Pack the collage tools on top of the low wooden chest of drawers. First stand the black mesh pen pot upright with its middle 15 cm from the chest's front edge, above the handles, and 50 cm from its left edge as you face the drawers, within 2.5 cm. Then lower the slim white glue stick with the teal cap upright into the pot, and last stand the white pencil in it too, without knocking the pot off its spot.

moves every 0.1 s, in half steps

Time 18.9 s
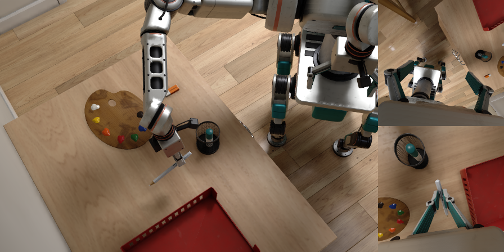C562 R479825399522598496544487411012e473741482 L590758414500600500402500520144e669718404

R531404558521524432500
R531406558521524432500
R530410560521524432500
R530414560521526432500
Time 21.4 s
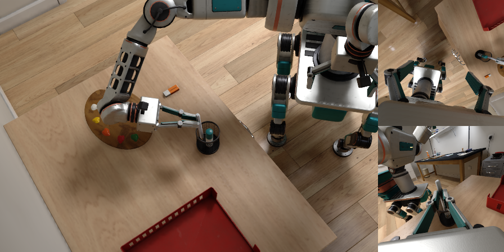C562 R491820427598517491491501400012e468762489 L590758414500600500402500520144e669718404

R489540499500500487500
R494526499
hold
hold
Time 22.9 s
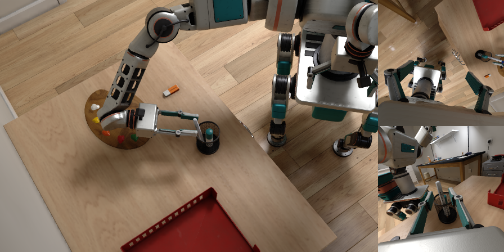C562 R489825427599511491491501400046e470767483 L590758414500600500402500520144e669718404

R439468505502510510527
R426438505504518518500
R428410506505524525540e484456602
R440392503505530530540e484470642
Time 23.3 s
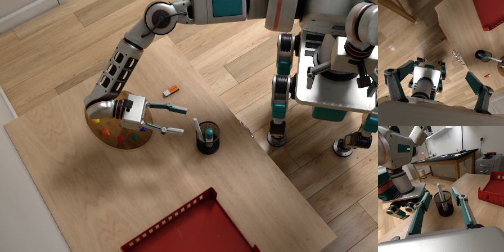C562 R478816427597520484483502401077e468763490 L590758414500600500402500520144e669718404

R453394503506530528540e491498646
R464410500505528525537
R473434500504520518500
R485462499
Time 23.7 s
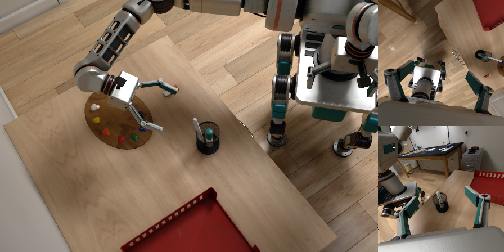C562 R472801428589535470467501405130e467763511 L590758414500600500402500520144e669718404

hold
hold
hold
hold
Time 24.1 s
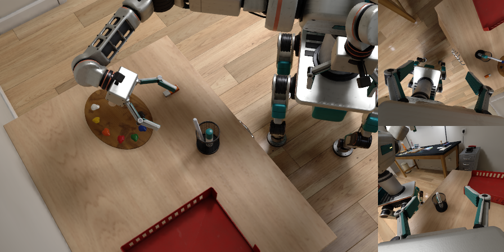C562 R471798428587537468466501406130e467764513 L590758414500600500402500520144e669718404

hold
L500500500
hold
hold
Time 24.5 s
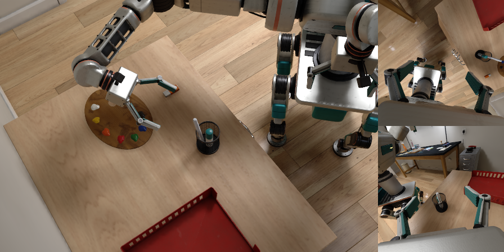C562 R471798428588536468466501406130e467764512 L590758414500600500402500520144e669718404

hold
hold
hold
hold
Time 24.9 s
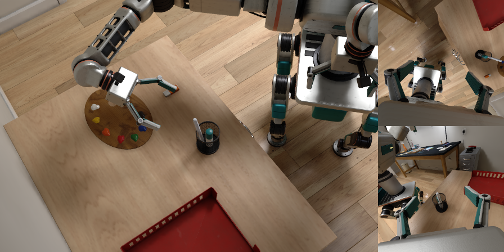C562 R471798428588536468466501406130e467764512 L590758414500600500402500520144e669718404

done
